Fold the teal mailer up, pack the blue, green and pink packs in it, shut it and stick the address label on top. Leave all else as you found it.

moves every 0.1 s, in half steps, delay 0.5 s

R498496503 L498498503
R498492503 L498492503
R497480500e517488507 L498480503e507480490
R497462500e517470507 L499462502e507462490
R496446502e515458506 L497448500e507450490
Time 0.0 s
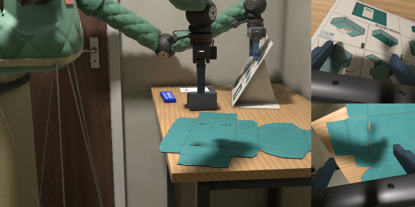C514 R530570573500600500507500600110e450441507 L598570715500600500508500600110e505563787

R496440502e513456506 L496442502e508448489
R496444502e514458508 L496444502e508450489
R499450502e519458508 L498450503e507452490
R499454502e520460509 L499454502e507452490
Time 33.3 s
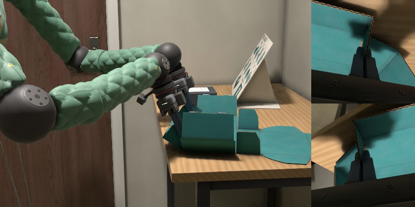C514 R518605570531595494519500598003e431558466 L529605628531595493519501598003e414568715

R505522486506498541500e540474555 L505524489507498542500e577452446
R499518487503498527500e535470534 L501518488505498528500e553470456
R496512485501498516500e527474521 L496512488502498514500e534480465
Re517484517 L494508491501498506500e519490477
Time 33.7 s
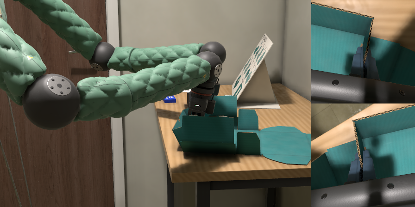C514 R524607567476597505520499598003e441554478 L535607625476597505520500598002e441562696

hold
R493504495498498499500
hold
hold
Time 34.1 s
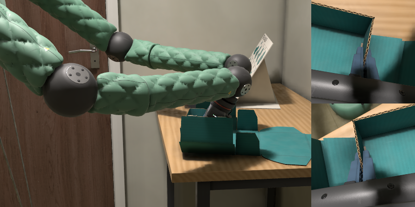C514 R526610565449585511520499598003e448550488 L537610623449585511520500598002e458551687

L495504497500500497528
hold
hold
hold
hold
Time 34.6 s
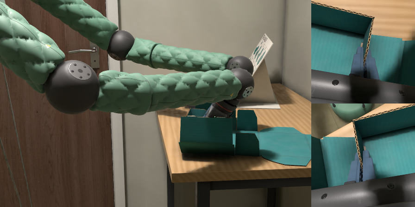C514 R526611565448584511520500598002e449549488 L537610622447584511520500598002e460549686

hold
L500494497
L516468494e535464488
L536434491500502500505e563424493
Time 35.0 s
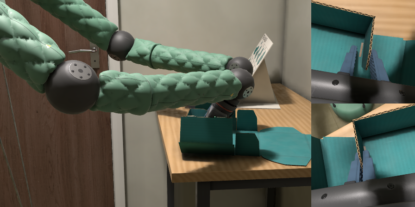C514 R526611565447584511520500598002e449549488 L537611622447584511520500598030e460550686

L545406485495516497500e575394501
L533402477489532492511e570388505
L508424471480554486500e553390522
L476458471477568484509e533408533
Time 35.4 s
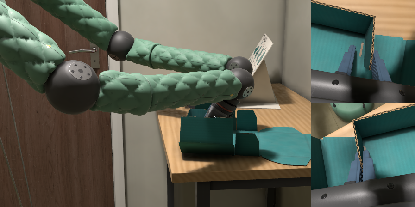C514 R526611565448585511520500598002e449549488 L537611622448585510520500598030e459550686

R495504497 L459480471474578484500e511444532
L457480467473580483510e497474529
L458482466471580482500e488492528
L459480464471580482509e487494530
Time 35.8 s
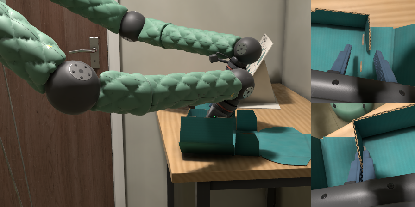C514 R526611565447584511520500598002e449549488 L545594619453587514535504594044e471531689

L458480463474578482500e487492530
L459482461474576482508
L459504464474574484500
L465532466478568487500
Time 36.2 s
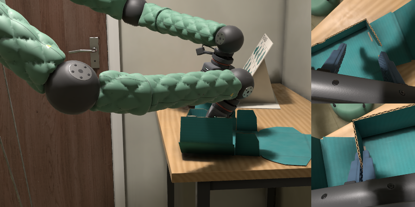C514 R526611565448585511519500598002e449549488 L537589613473595517579512560063e473517699

L482580477487542491500
L499618487493516495500
L515628493e499554460
L523608494
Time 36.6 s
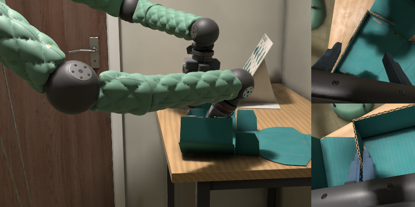C514 R526611565447584511519500598002e449549488 L529586605494600508600506506080e469515708

L522574493
L510550497
L503522500
R495504497500500497528 L497516500
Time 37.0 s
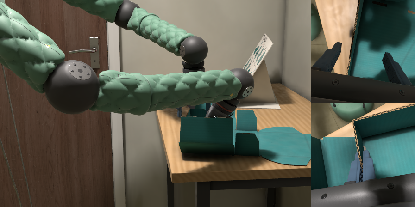C514 R526611565447584511520500598002e449549488 L527608602500600500598500480080e465524708

L497516500
hold
hold
hold
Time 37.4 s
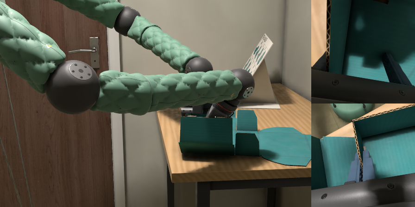C514 R526611565448585510520500598002e450549488 L531617601501600500598499481079e465527704

hold
R501494498
R517468497e533460506
R535438492500498500509e550428501
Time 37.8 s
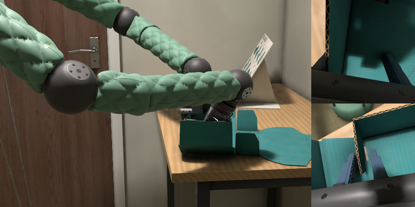C514 R525612564448585511520500598030e449549488 L531617601502600499598498481079e465528704

R552416485505482493500e557418506
R556420483508464489523e549428517
R548442484513444482500e539444518
R534472487516432477514e526460508
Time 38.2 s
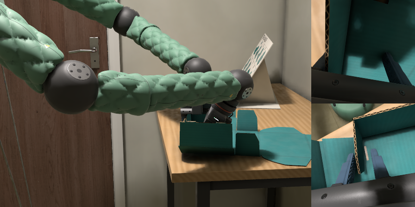C514 R526611564448585510520500598030e449549488 L531617601503600499598497481079e465528704

R525490488517426475500e516470499
R526490487517424473514e513472492
R527490490517422473500e509474487
R527490490518422474514e507476483
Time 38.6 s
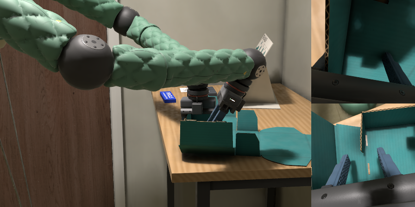C514 R536596562451587505502496600053e458535487 L531617601503600499598497481079e465528704

R527490492517424475500
R527492492517426475513
R532492493517426475500
R536496494516428477500
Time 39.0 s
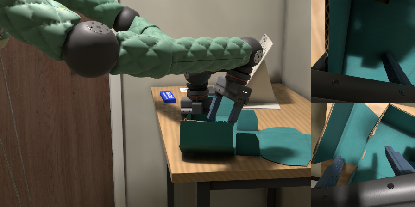C514 R543594559471596493445489583081e462527482 L531618601503600499598497481079e465528704

R546506491511450484500
R550518488506478492500
R536514494502494497500
R514506498
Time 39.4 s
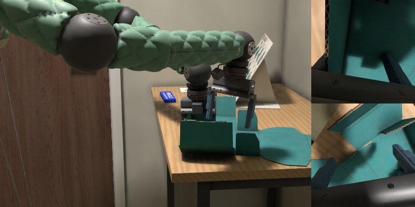C514 R549593558492600495409494541109e461523475 L531618601503600499598497481079e465528704

hold
hold
R501520498
R504546501e506514533
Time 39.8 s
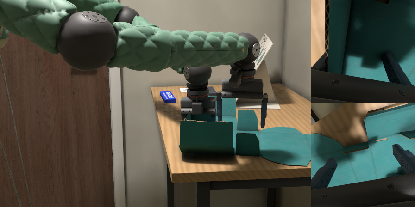C514 R559595557500600500402500519109e461523477 L531618601503600499598497481079e465528704

R503562502
R500554500
R488534499
R478512499
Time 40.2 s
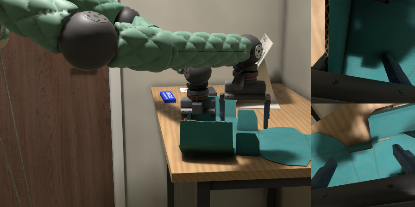C514 R559595556500600500402500519109e461523477 L531618601503600499598497481079e465528704

R477492501
R483484500
R483476503
R477472506
